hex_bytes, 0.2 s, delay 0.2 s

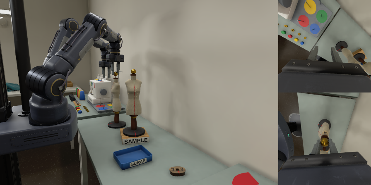R -159 60 1124, 0 100 0, 79 0 62, 27. L -261 97 1333, 0 100 0, 85 0 -53, 44. Base. Camera 429, 0 17 99, 100 0 0

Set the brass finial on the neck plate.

7FF7FE817800800800D028008008008008008009A2800800800
